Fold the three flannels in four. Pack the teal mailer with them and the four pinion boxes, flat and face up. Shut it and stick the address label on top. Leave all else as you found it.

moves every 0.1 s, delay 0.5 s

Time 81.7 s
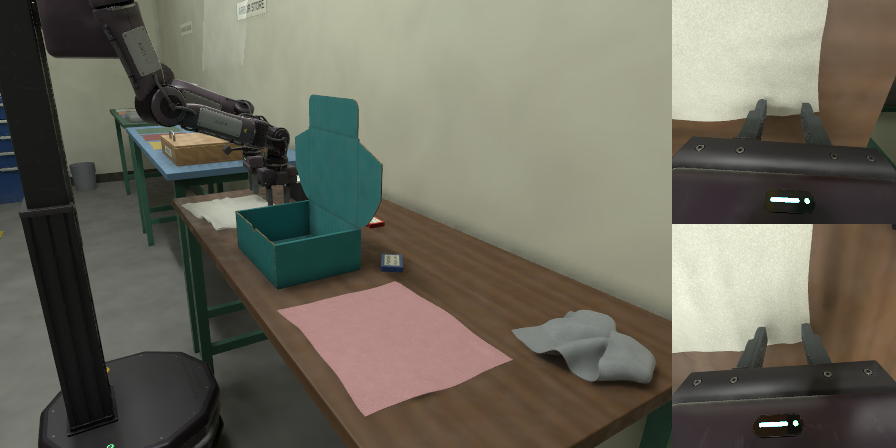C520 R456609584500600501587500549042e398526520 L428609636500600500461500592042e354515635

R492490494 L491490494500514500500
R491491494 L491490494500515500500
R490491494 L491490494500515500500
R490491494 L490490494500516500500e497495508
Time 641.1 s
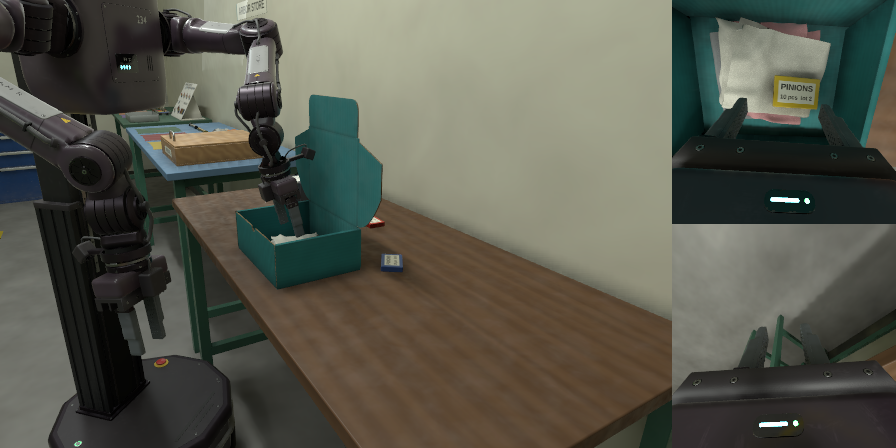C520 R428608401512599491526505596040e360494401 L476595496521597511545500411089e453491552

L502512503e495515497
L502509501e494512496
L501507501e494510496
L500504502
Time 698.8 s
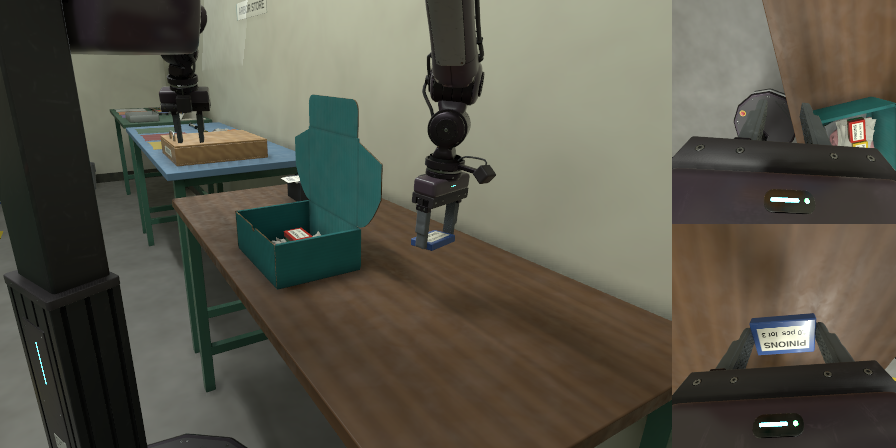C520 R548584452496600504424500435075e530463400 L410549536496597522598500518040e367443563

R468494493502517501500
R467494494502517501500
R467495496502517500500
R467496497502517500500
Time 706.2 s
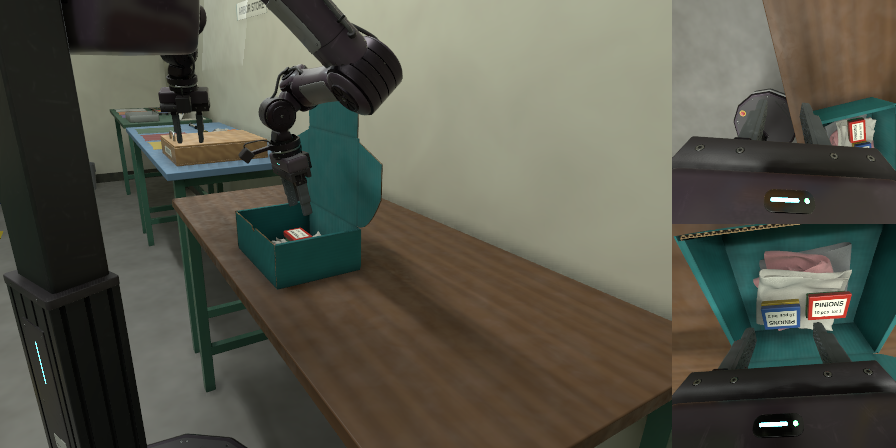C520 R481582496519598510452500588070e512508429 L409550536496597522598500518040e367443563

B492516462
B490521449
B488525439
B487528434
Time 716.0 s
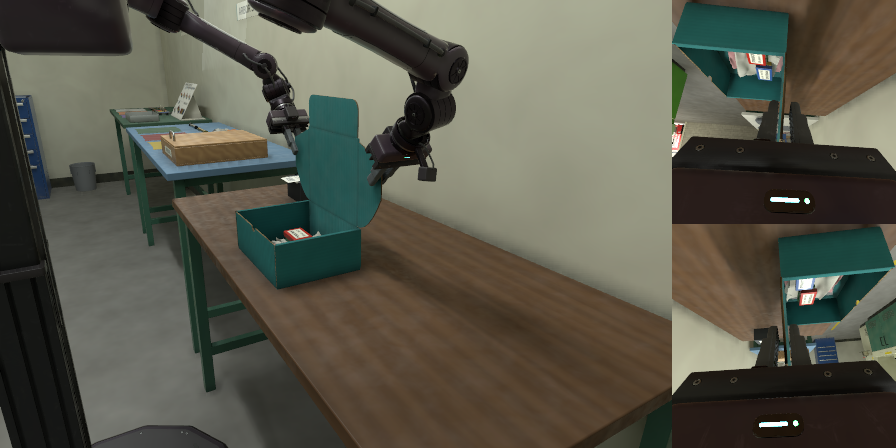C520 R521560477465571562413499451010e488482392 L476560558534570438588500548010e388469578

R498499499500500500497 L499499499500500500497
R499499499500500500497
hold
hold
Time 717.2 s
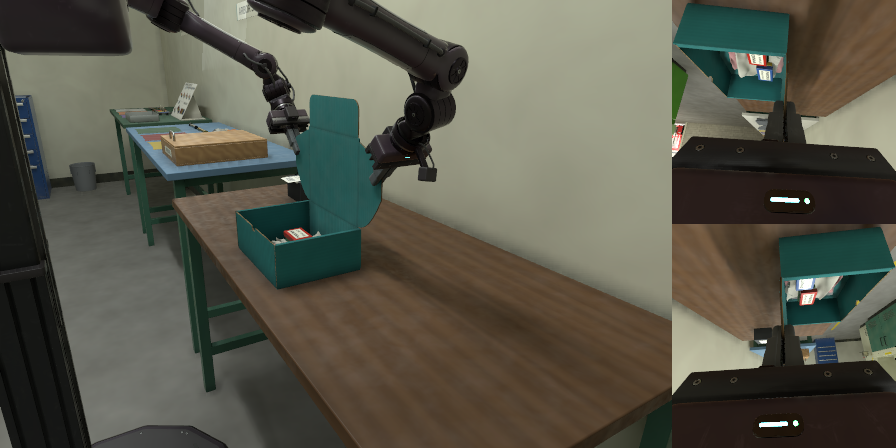C520 R521560476466571562413500451003e488482392 L476561558534571438588500548002e388469578

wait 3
R496499498500503500500 L498499499500497499500
R495499498500506500500 L496499498500494499500
R494499497500507500500 L495499497500493499500
R494499497500507500500 L495499497500492500500e489500503
R494499498500508500500 L495499497500491500500
R494499498500509500500 L495499497500491500500
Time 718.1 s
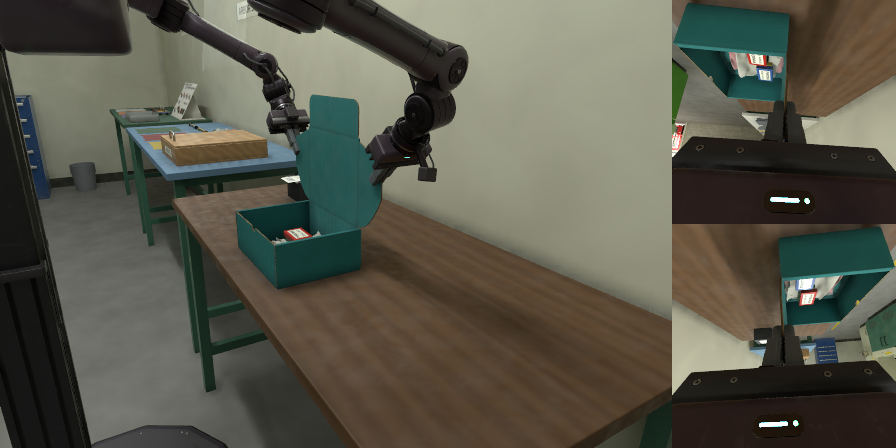C520 R521560476466571562412500452003e488482391 L476561558534571438587500548003e388469578

R493499498501510500500 L495499496500491500500
R493499498501510501500 L495499496500490500500
R493499498500510501500 L495499495500489500500
R493499499500511500500 L495499495499488500500
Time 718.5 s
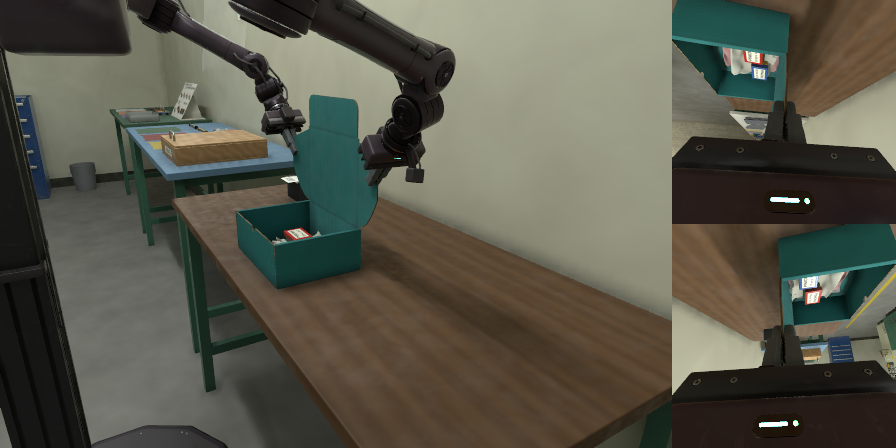C520 R519560475473571565407500462003e485483384 L474561557541571443581500558003e381470580

R492499499500512500500 L495499495500488500500
R491499499500512500500 L495499494500488499500
R491499499500512500500 L495499494500488499500
R492499500500512500500 L495499493500487500500
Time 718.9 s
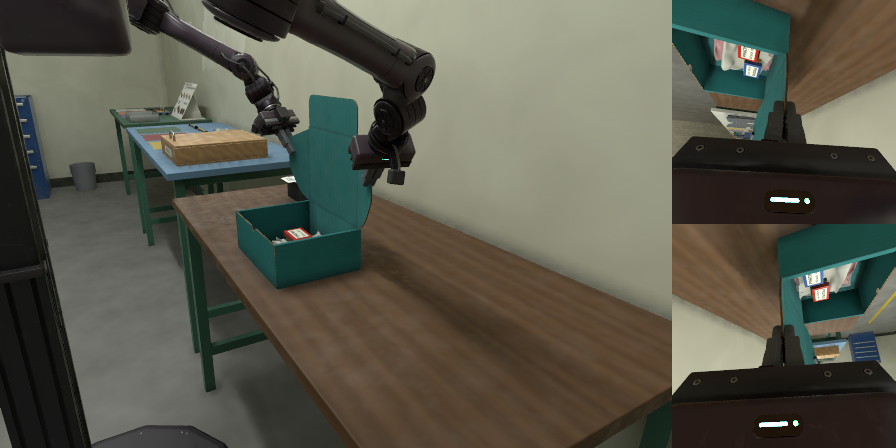C520 R517560475483571569403500476003e480484375 L473561555549571449572500569003e374470581

R492499500501512500500 L495499493499487500500
R491499500501513500500 L496499493500487499500
R491499501500513501500 L496499492500487499500
R491499501500513501500 L496499492500487500500
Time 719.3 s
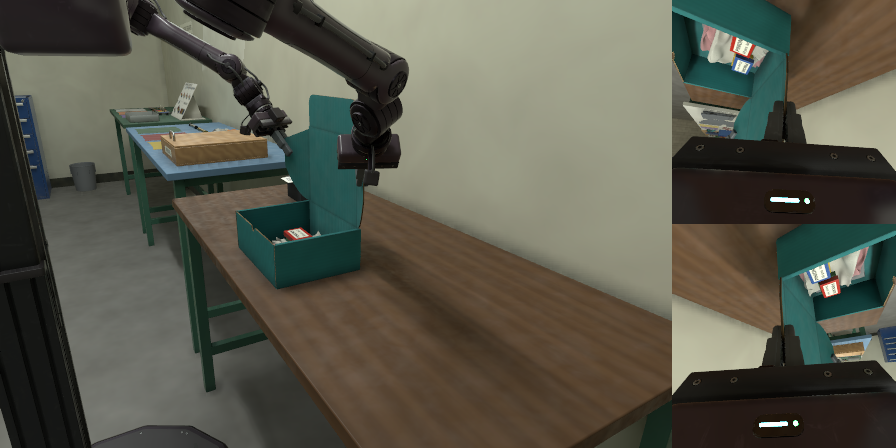C520 R514560474496571570400500495003e475484368 L471561553557571459558500581003e366471582

R491499501500513500500 L497499492500487500500
R491499502501513500500 L497499492500487500500
R492499502501513500500 L498499491500487499500
R492499503500513500500 L498499491500487499500
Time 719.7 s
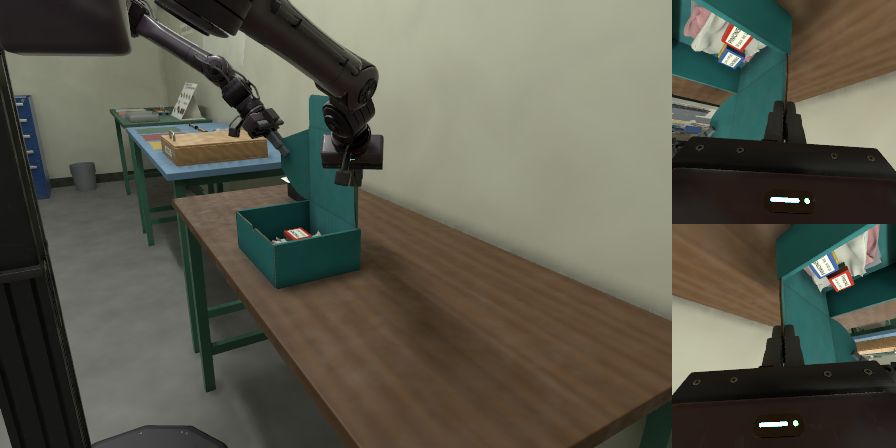C520 R511560474510571570401500515003e471484363 L469561550565571472541500591003e360472581

R492499503500513500500 L498499491500487500500
R492500503500513500500 L499499491500487500500e507506499
R492500504500513500500 L500500492500487500500e510506499
R492500504501513500500 L500499492500488500500e511508498
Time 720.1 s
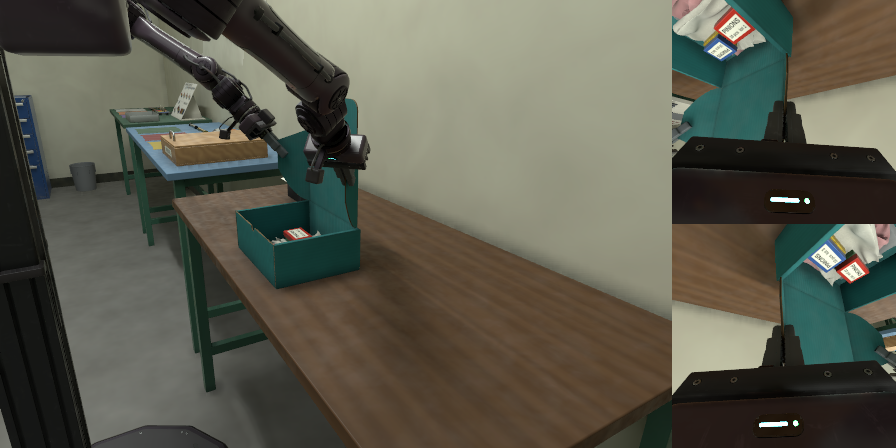C520 R507560475524571566406500535003e469485361 L468561547569571486521500598003e358473581

R492500504501512500500 L500499492500488500500e510510498
R493500504500512500500 L500499491500488500500e512511497
R493500505500512500500 L500500492500488500500e513511496
R494500505500511500500 L501499492500488500500e513511496
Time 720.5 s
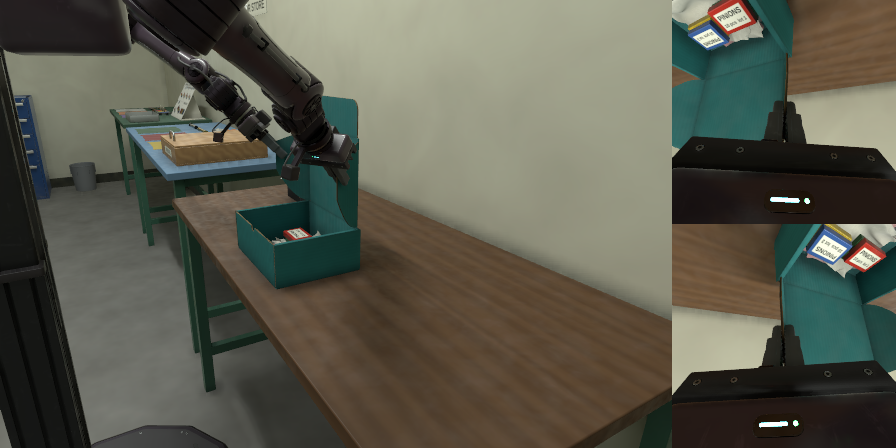C520 R505560477538571559416500554003e467488361 L468560544570571501499500600003e359476580

R494500505500511500500 L501499493500489500500e513511496
R494500505500511500500 L501500493500490500500
R495500505500510500500 L502500493500490499500
R496500505500509500500 L502500493500490500500
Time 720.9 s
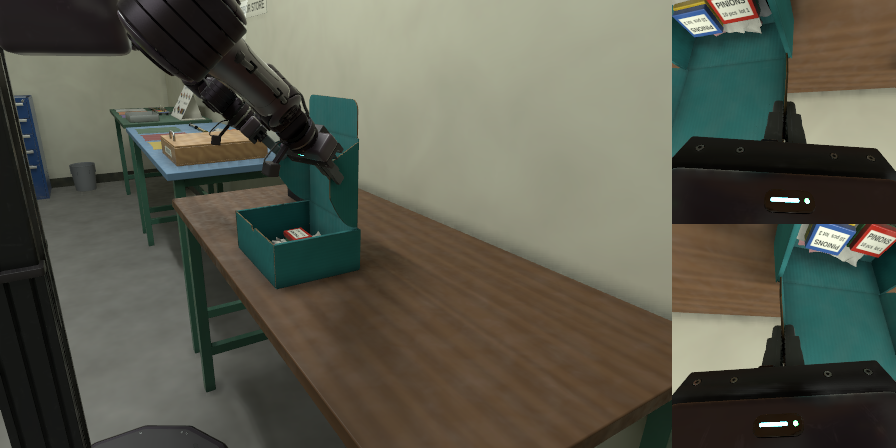C520 R502560478548571552426500568003e465493364 L468560541569571513482500598003e363480579

R496499505500509500500 L502500494500491500500
R496500505500508500500 L502500495500492500500
R497500505501508500500 L502500495500492500500
R497500504500507500500 L501500495500493500500
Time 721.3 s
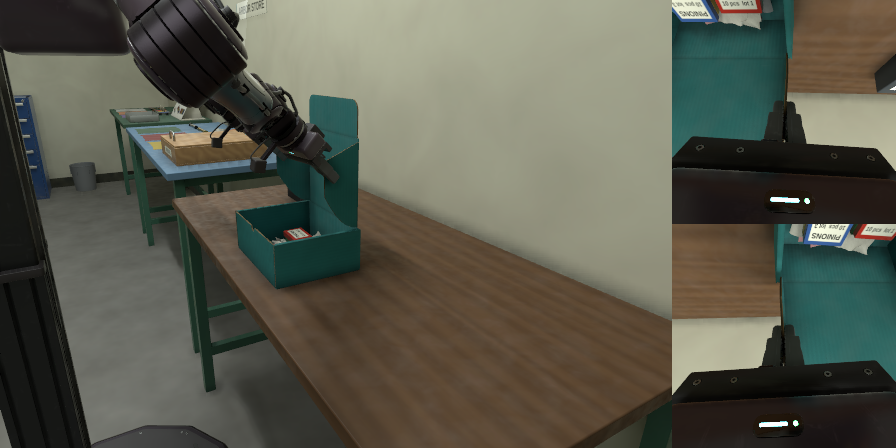C520 R500560481557571541442500581003e464500369 L469560538565571526463500593003e368485577

R497500504500506500500 L501500496500494500500
R497500504500505500500 L501500496500495500500
R498500502500503500500 L500500497500497500500
hold
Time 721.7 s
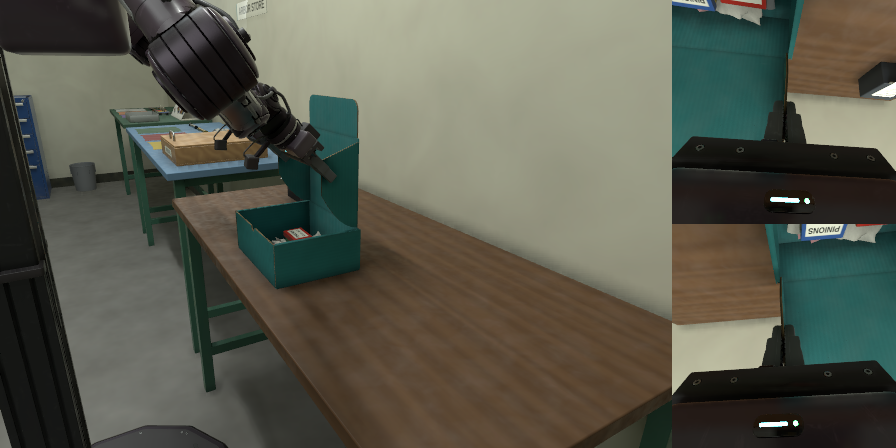C520 R499560483563571532454500589003e466504376 L470560536561571536450500586003e373490574

hold
hold
Le496505497
Le492511494
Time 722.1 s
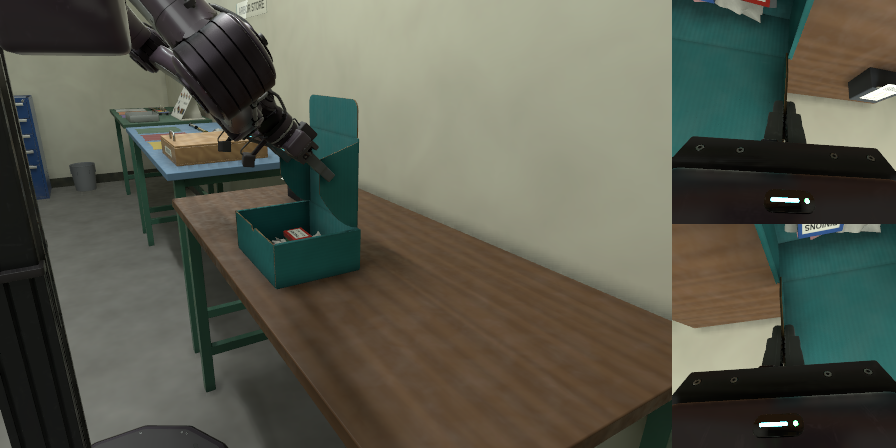C520 R498560484566571526463500593003e469505383 L471560534557571542441499581003e377494571

Le491513492
Le490515491
Le491516490
Le491517488
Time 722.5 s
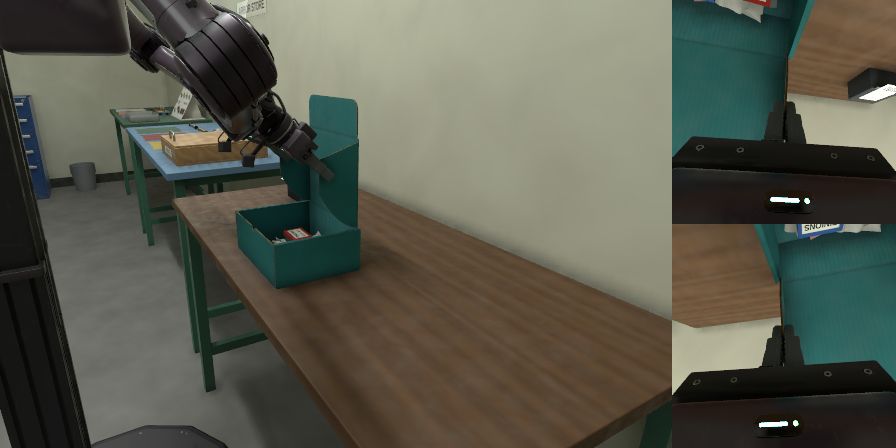C520 R498560484566571526463500593003e470505384 L471560534557571542441499581003e377494571

Le491517487
Le491517485
Le491517484
Le491518482
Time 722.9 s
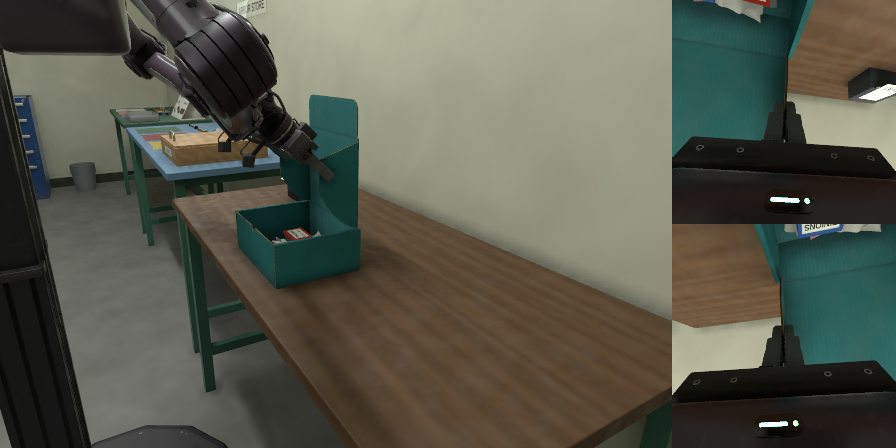C520 R498560484566571526463500593003e470505384 L471560534557571542442499581003e374498569

Le491519481
Le490519479
Le490519477
Le490519474
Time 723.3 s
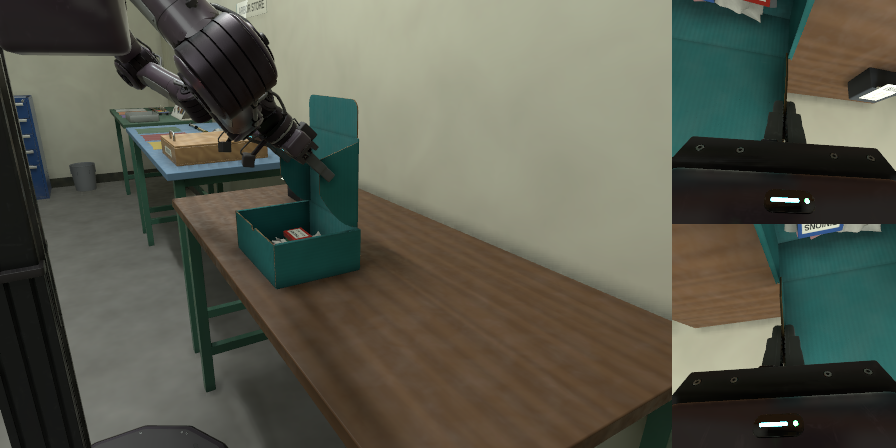C520 R498560484566571526463500593003e470505384 L471560534557571542442499581003e370505564

Le490519472
Le490519470
Le490518467
Le490516465
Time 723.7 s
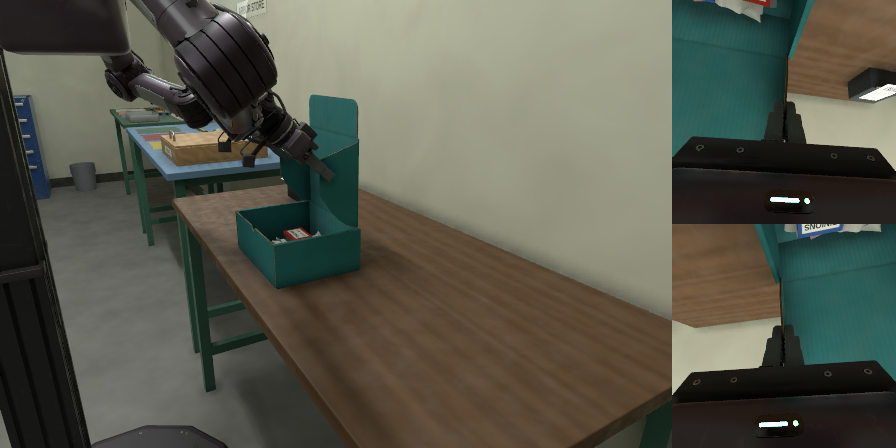C520 R498560484566571526463500593003e470505384 L471560534557571542442500581003e366512557

Le491514462
Le492513459
Le493511457
Le495509456
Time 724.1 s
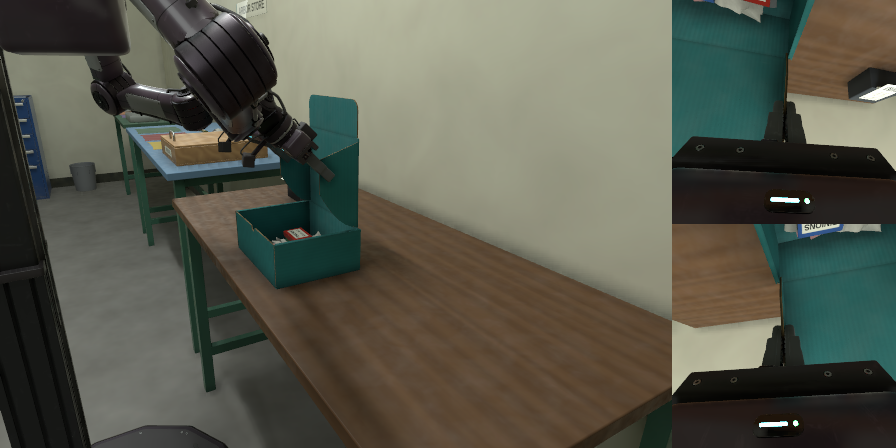C520 R498560484566571526463500593003e470505384 L471560534557571542442500581003e362520545

Le497507454
Le499504452
Le501500451
L498500500e503497453
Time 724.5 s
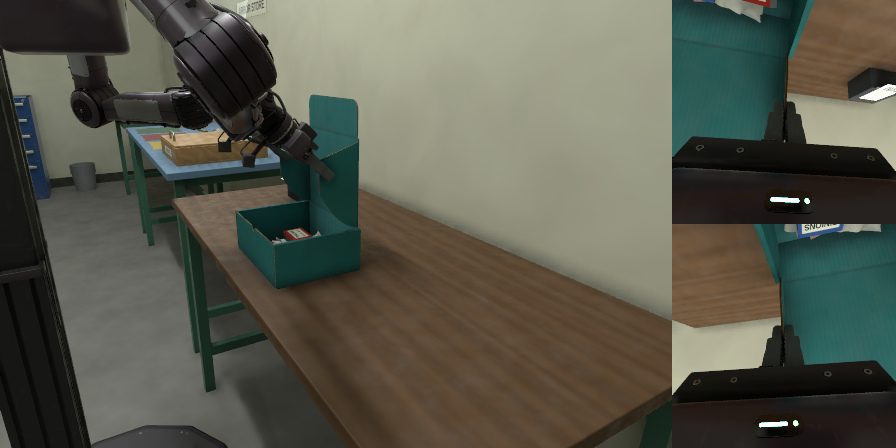C520 R498560484566571526463500593003e470505384 L471560534557571542442500581003e357526529

R496500500501500499500 L497501499501500498500e499496469
R494502499502500497500 L495502498502500497500
R493502499502500496500 L494503498502500496500
R492503499503500495500 L493503497502500495500
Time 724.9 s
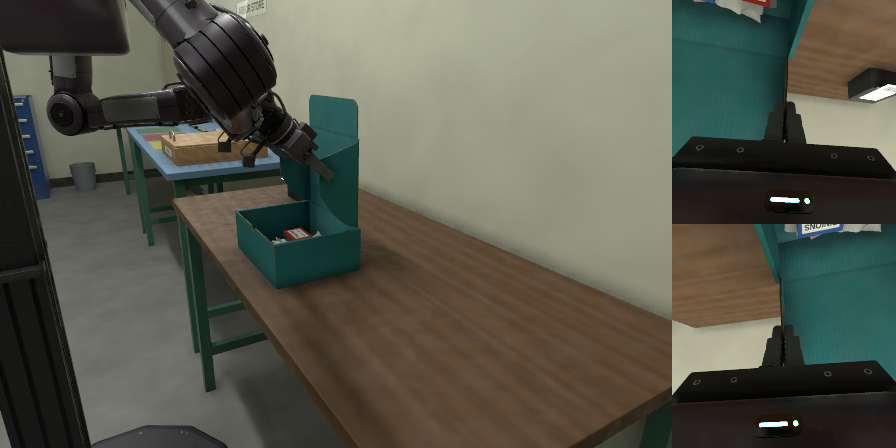C520 R498560484566571526463500593003e470505384 L471560534557571541442500581003e355529509

R492504498503500495500 L493504497503500495500
R492504497503500495500e511494520 L493505497503500495500
R491506497503499494500e509496523 L492505497504500494500
R491506498504499494500 L492506497504500494500
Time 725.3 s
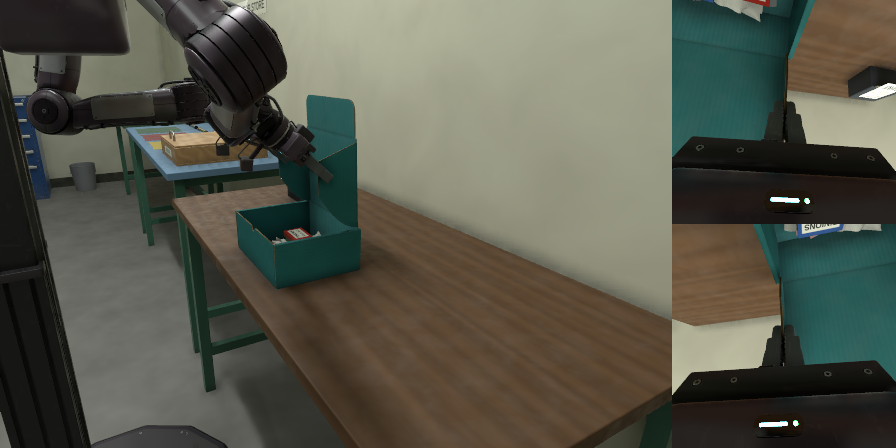C520 R497561484568568528462499593003e472503385 L470561534560568543442500581003e353528496

R489506501505499494500e484521504 L492507497504500494500
R490507498504499493500e464536484 L492507496504501493500
R491507494504499492500e463532480 L492508495504501493500
R492508494504499492500e470523485 L492508495504501493500
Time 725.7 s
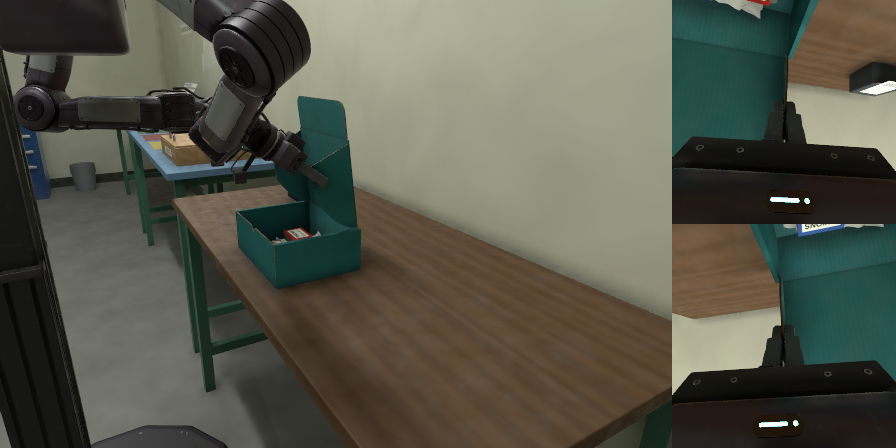C520 R495563482574560531462498593003e479499394 L467563532566560546442502581003e346526496

R492508495504500492500e472519489 L493508496504500493500
R492508496504500492500e472517491 L493509496504500492500
R492509496504500493500e474514493 L493509497505501492500
R492509496504500493500e475512496 L494509497505501493500
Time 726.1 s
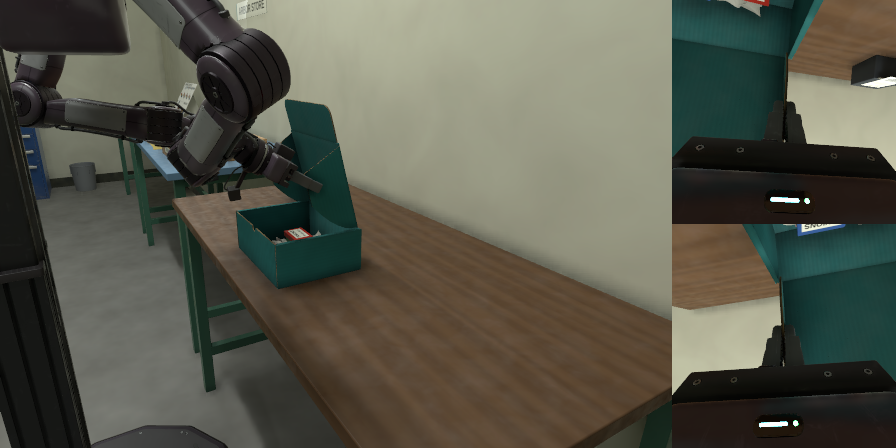C520 R492566481580549535461497592003e472507397 L464566531572549549443503582003e339524498

R493509496504500493500e477511498 L494510497504500493500
R493510497504500493500e477511499 L495510497504500493500
R494509497504500493500e478510501 L495510497504500493500
R495509497504500493500e479509503 L496510498504500494500
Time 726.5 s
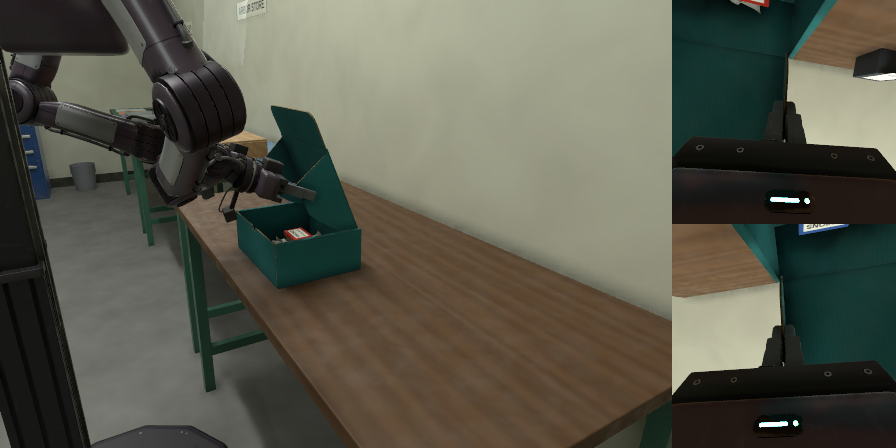C520 R489569479585536539460496592003e459516392 L461569529578536552443504582003e335523499

R495509497504500493500e479508504 L496509498504501494500
R495509497503500493500e479507505 L496509498504501494500
R496508498503500494500e480507507 L497509499503500494500
R496508498503500495500e481506508 L498508499503500495500
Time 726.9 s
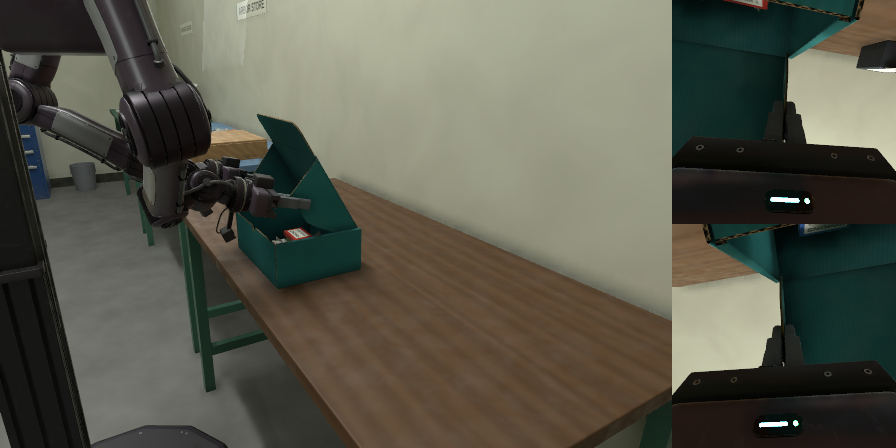C520 R486573478589522541459494591003e449521391 L459573528582522553445505583003e335523499

R496507498503500495500e482505509 L498508499503500495500
R496507498502500495500e483505509 L498508499503500496500
R497506499502500496500e485504509 L498507499502500497500
R497505499502500497500e487503509 L499506499502500497500
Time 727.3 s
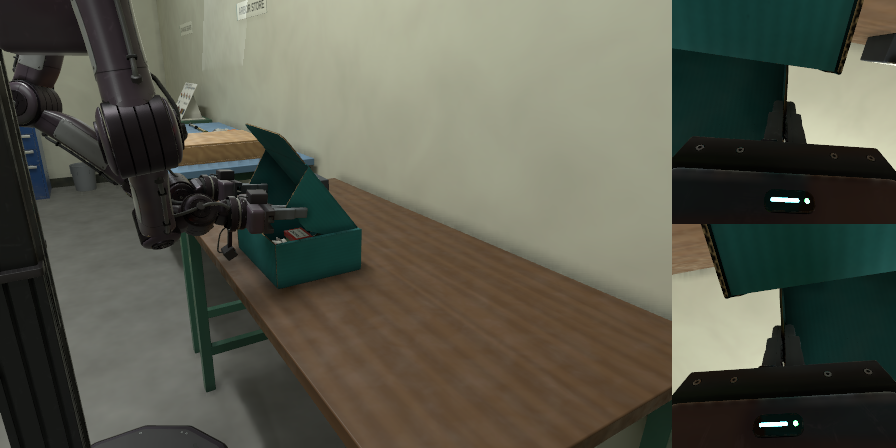C520 R485577477590509542458494591003e439525393 L457577527584509554446506584003e338524498

R498503499e492501505 L499504500501500498500
R498501500 L500501500
hold
hold
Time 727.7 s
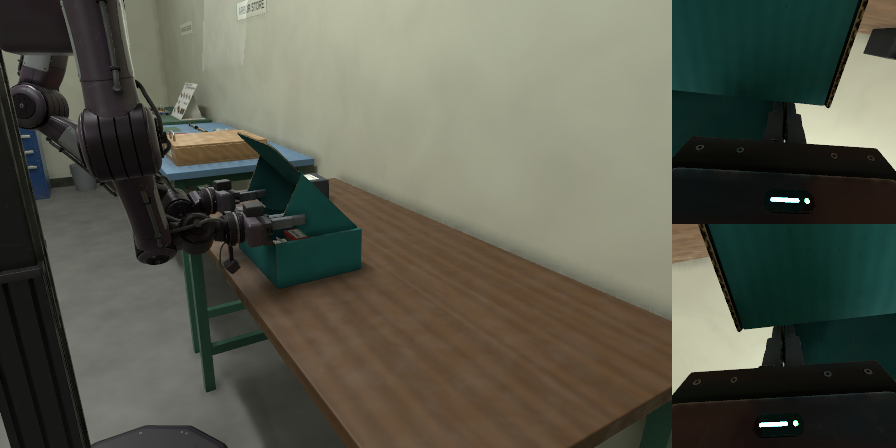C520 R484580476590499543457494590003e431528398 L456581527584500554446506584003e343525496

R498500499499500500521
hold
hold
R499500500
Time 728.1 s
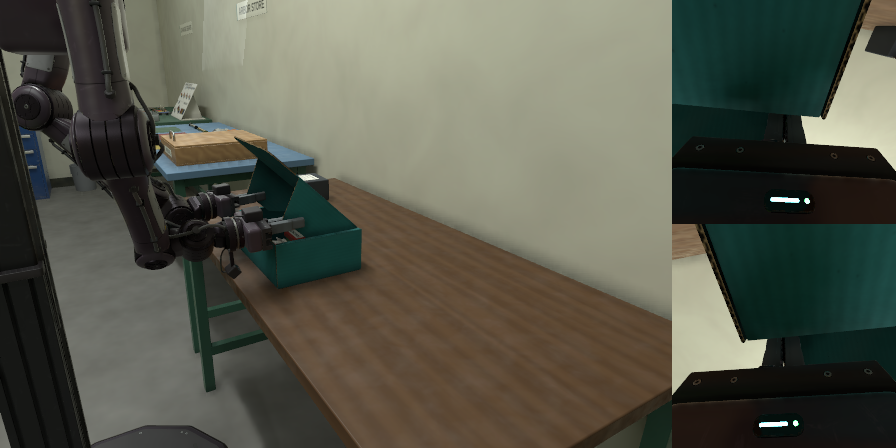C520 R484582476590496543457493590003e427529400 L456582526584496554447506584003e345526495

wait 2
R497499498
R492499495
R487499493e489500492
R483499490e484500490
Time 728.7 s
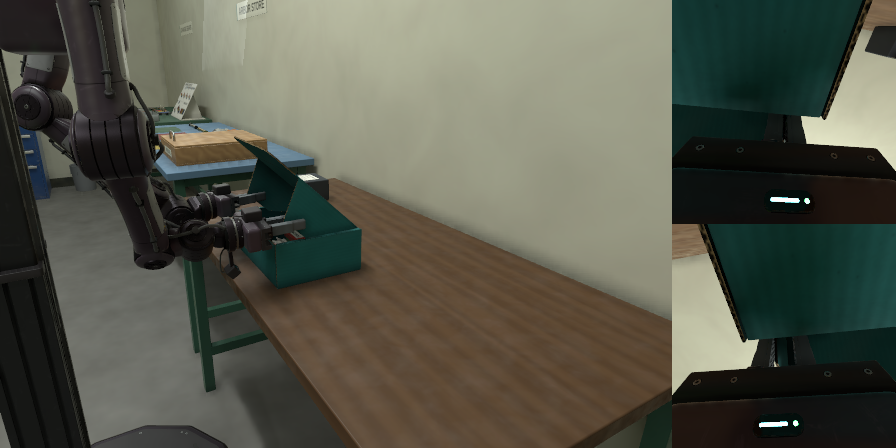C520 R483582476590497543457494590024e427529400 L456582526584496554447506584003e345526495

R480499489e483499490
R480499489e484498491
R483499490e486498492
R487499493e489498494
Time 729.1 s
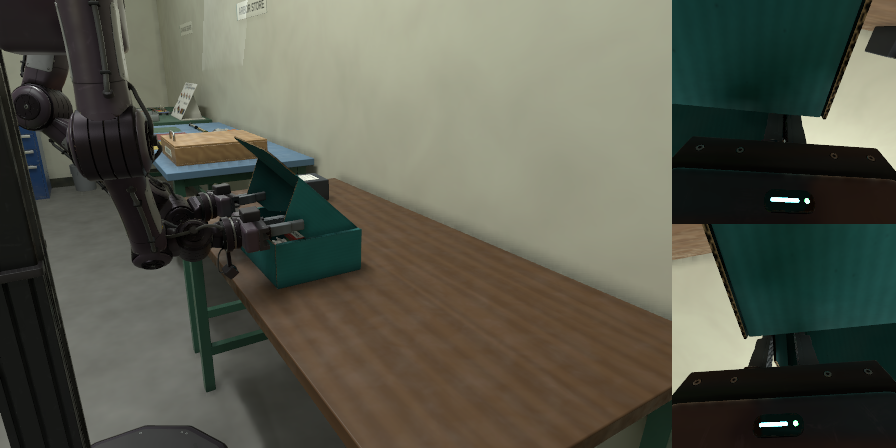C520 R482582475590497543457494590024e426528400 L456582526584496554447506584003e345526495

R493498495500499500500e494498493
R499497496499498501500e500497488
R503496494498497503500e505494479
R505494492496496504500e509490469
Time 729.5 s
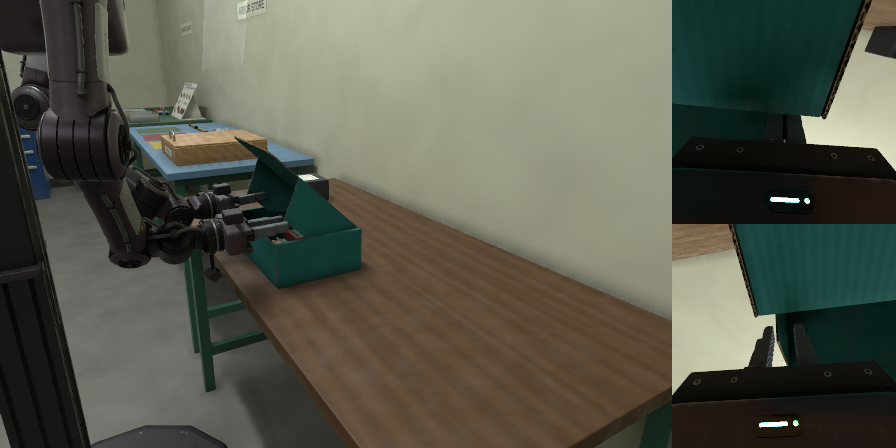C520 R474581471590497543457494590024e419528395 L456582526584496554447506584003e345526495

R507492489494494506497e513485461
R508490487493492507500e517479455
R508487487493490508500e522474455
R508486488492489508500
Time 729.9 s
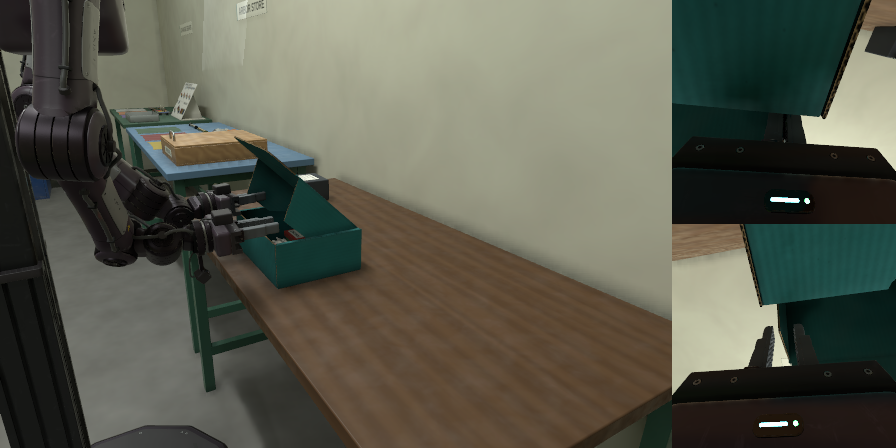C520 R470581468590498544456494590024e417527391 L456582526584496554447506584003e345526495

R508485488491489509500
R507484489491489509500
R505484492491489508497
R504483496492490508500
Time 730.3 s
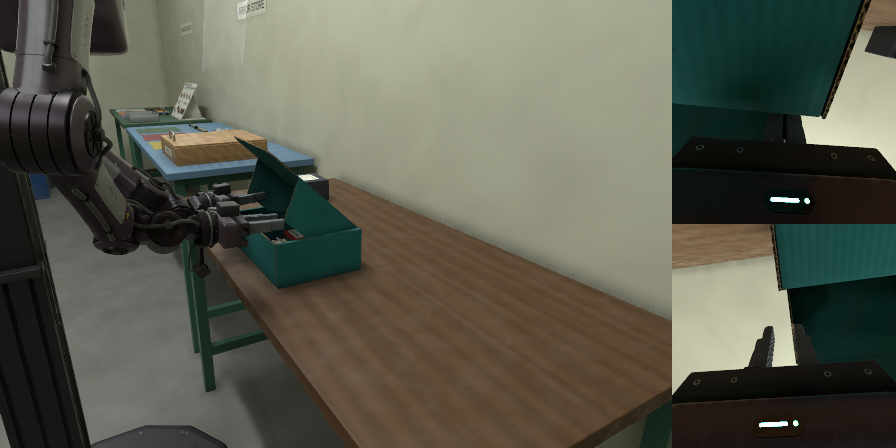C520 R474577464585510551449497586024e422521375 L456582526584496554447506584003e345526495

R503481498492492509500
R501480500491495509500
R500477503490498509500
R501472504490499509500
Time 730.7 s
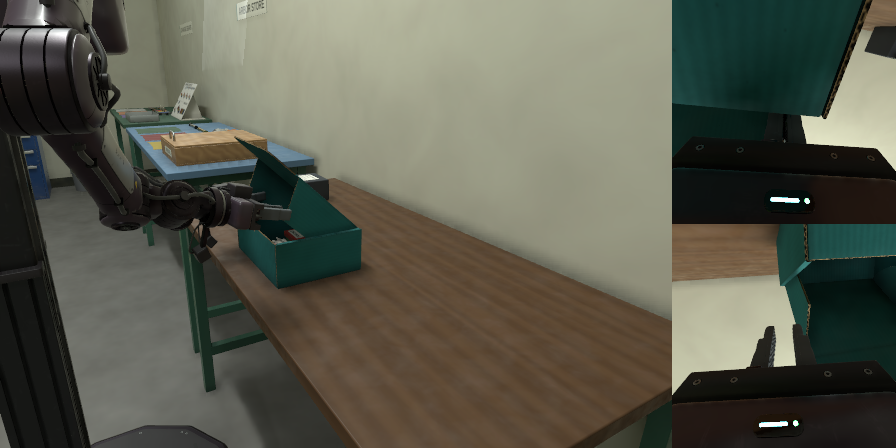C520 R477571458573528562435500576021e435506358 L456582526584496554446506584003e345526495

R500470504490499509497
R500471505490499509500
R500477505491499507500
R500488502e503490498
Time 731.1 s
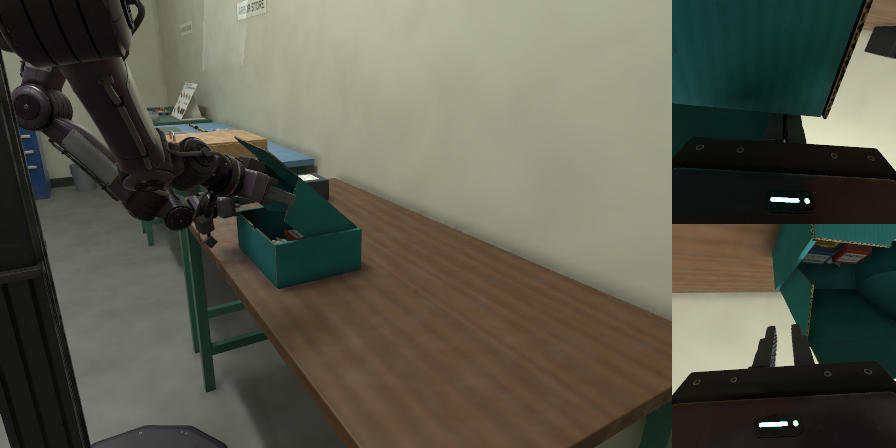C520 R478563457560546565427500568018e447490350 L456582526584496554446506584003e345526495

Re493501496
R498499500e489506496
Re488507496
Re486508496
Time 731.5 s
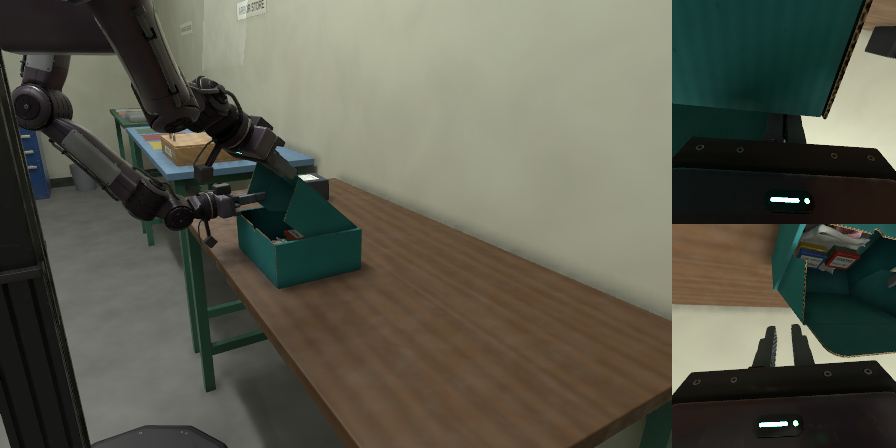C520 R479550459551564558426499567018e455477348 L456582526584496554446506584003e345526495

Re484509496
Re482510496
Re479512496
Re476513497
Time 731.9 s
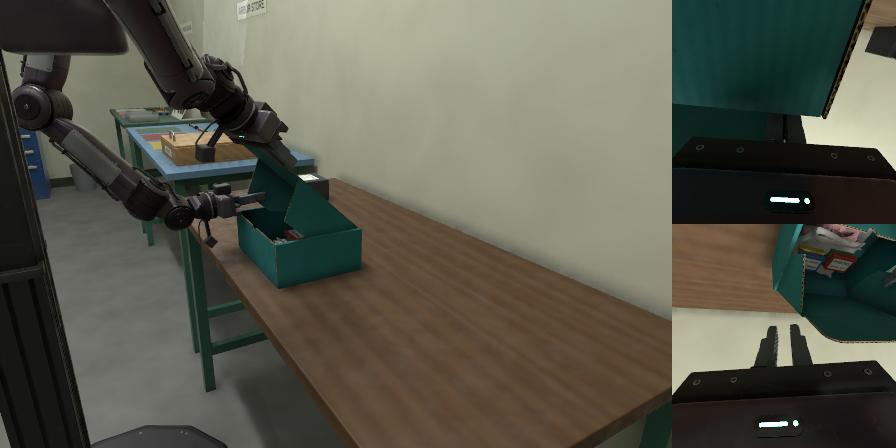C520 R479547459549567555425500566015e453476346 L456582526584497554446506584003e345526495

Re473514498
Re470516499
Re467517501
Re465517503
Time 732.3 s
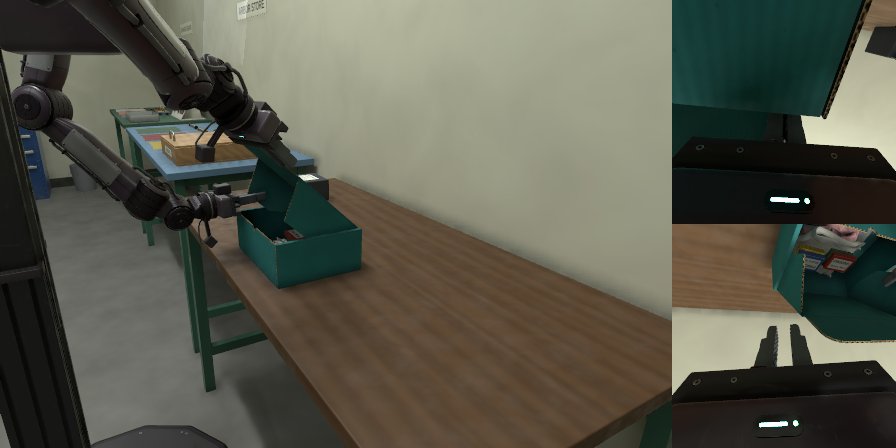C520 R479547459549567555425500566015e447480345 L456582526584497554447506584003e345526495

Re464518506
Re463518509
Re462517512
Re462516515
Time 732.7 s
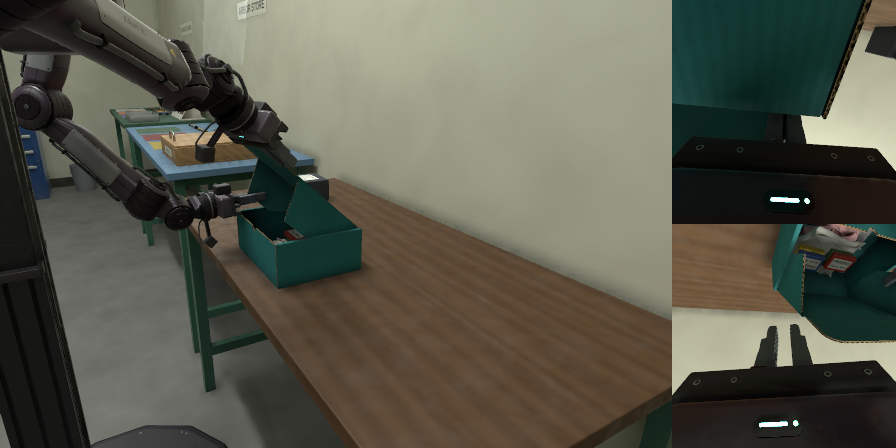C520 R479547459549567555425500567015e435486344 L456582526584497554446506584003e345526495

Re463516518
Re464515520
Re465514523
Re466513526
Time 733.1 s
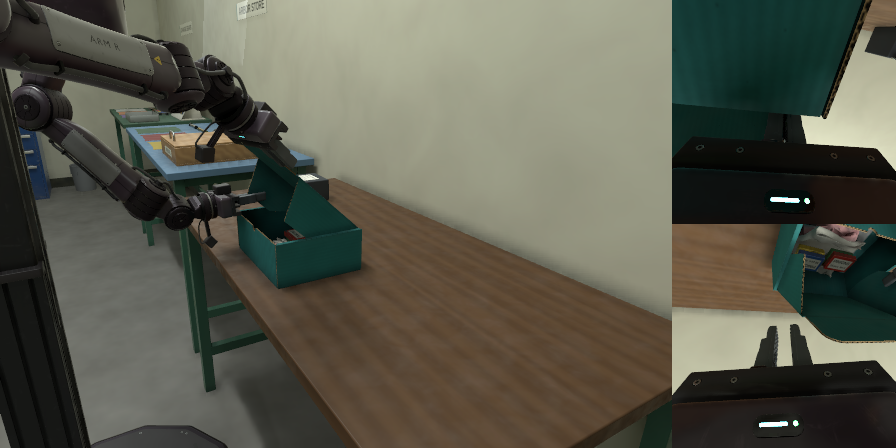C520 R479547459549567555425500567015e419494346 L456582526584497554447506584003e345526495

Re467511528
Re469510531
Re471509533
Re473508535
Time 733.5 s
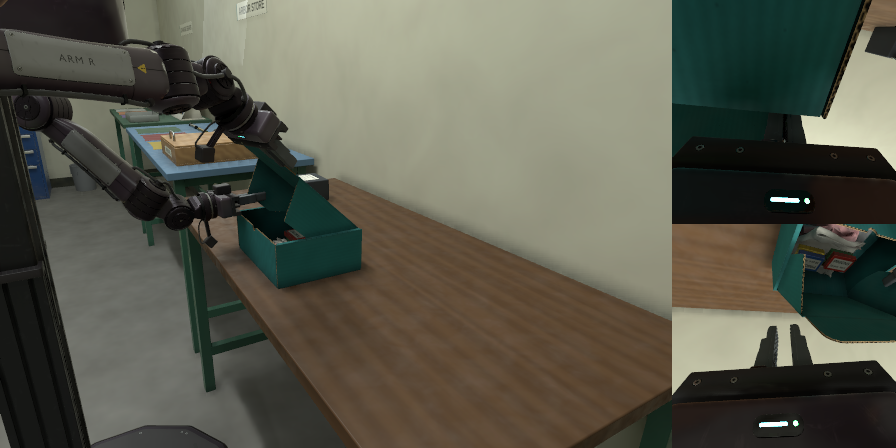C520 R479547459549567555425500567015e402501354 L456582526584497554447506584003e345526495

Re475506537
Re479505537
R499493503497499503500e496511527
R499485506493499507500e519521517
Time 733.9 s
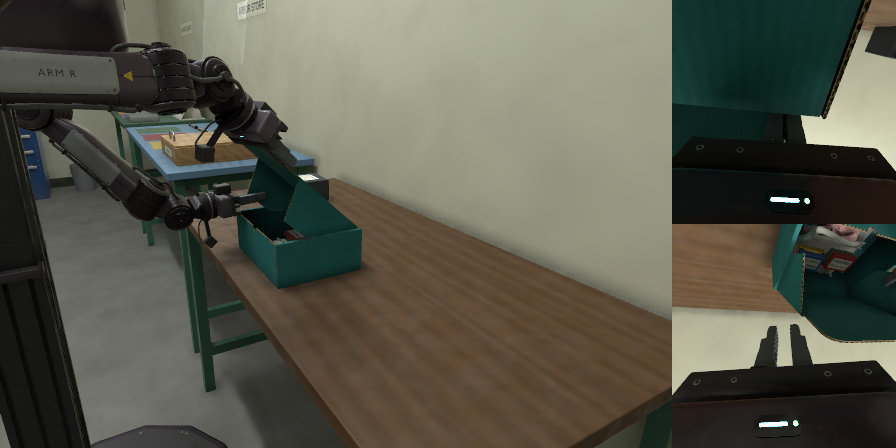C520 R479547459549567555425500566015e387506367 L456582526584497554447506584003e345526495

R498483509491501508500e527524515
R495486514490504508500e527522515
R490487522491505508500e539521500
R485489528492505508500e553520494
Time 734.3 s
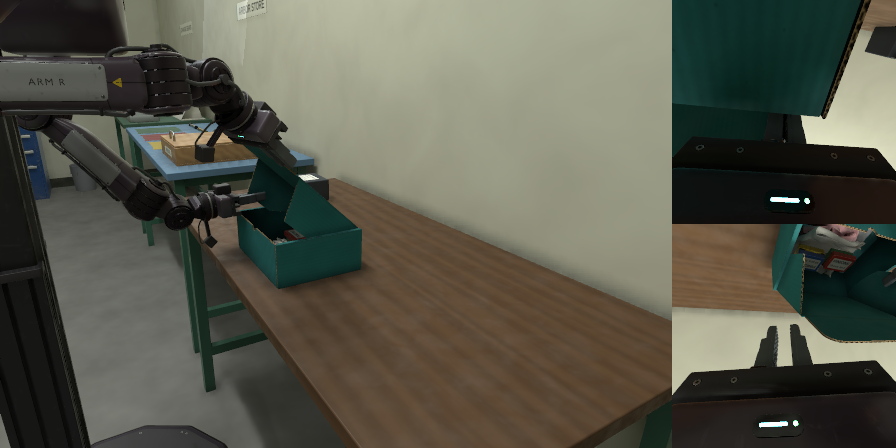C520 R479547459549567555425500566015e376509383 L456582526584497554447506584003e345526495

R484493528492504507500e553518504
R484496528493504506500e544515517
R485499527495505505500e536512518
R486503525497505504500e532508515
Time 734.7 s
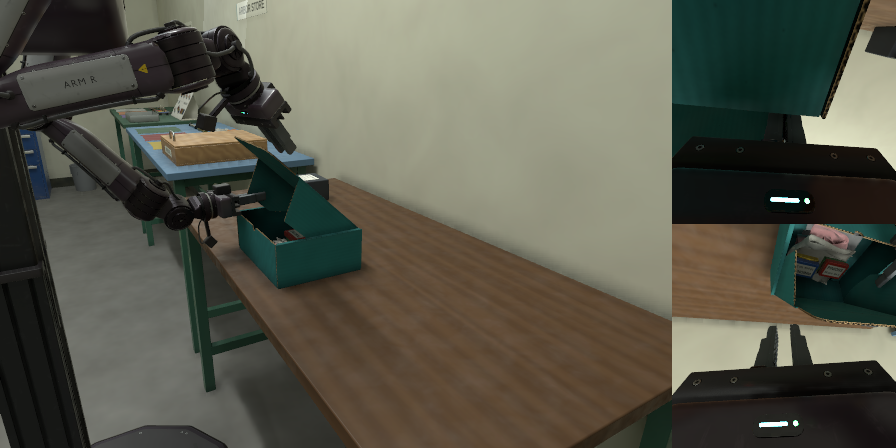C520 R478541463542578546427500568015e386518390 L456582526584497554447506584003e345526495

R486507523498505504500e528505513 L499500500
R487509522498504503500e524503514
R489509519498503502500
R490507515499503502500
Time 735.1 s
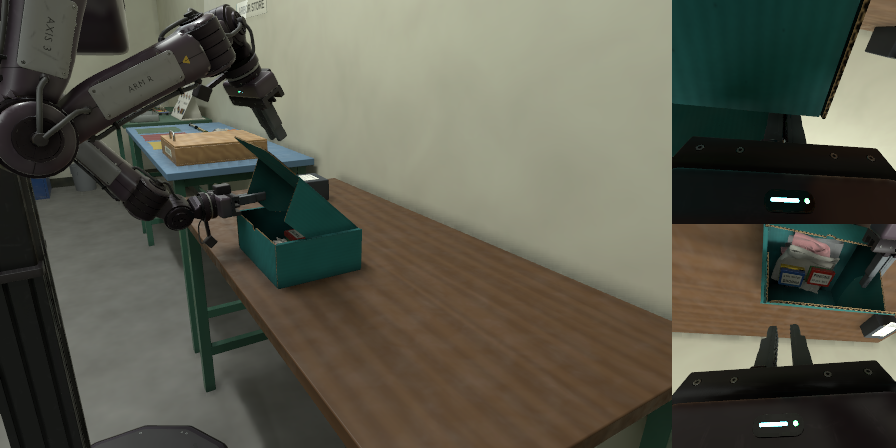C520 R472538476536587533432500573015e409526390 L456582526584497554447506584003e345526495

R494504508
R497501503
hold
hold
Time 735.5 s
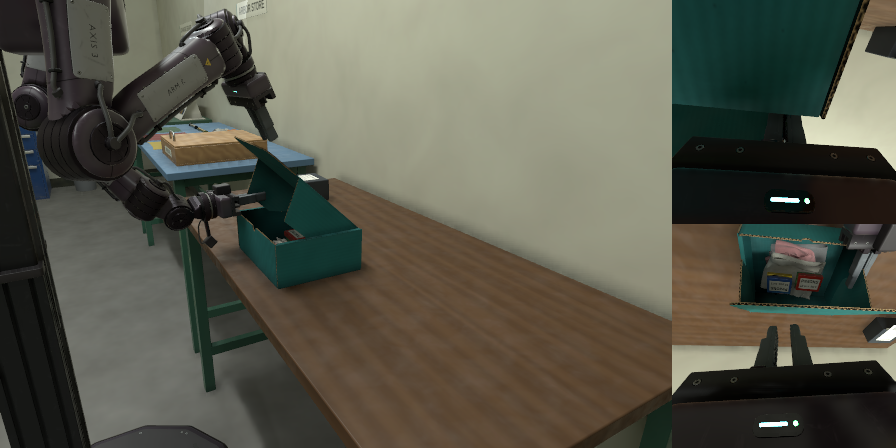C520 R467540486533591526438500578015e422528396 L456582526584497554447506584003e345526495

hold
hold
hold
R500500500
